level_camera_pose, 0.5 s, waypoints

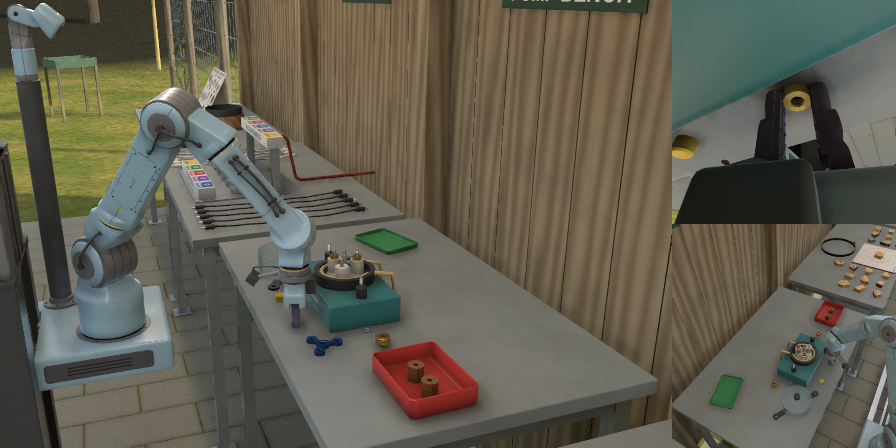R -94 658 1329, 0 100 0, 3 0 -100, 19. Base. Camera 671, 0 32 95, 100 1 0
R476665582500600500503500400019 B500500500

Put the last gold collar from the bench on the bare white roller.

R486641590500600499525499403011
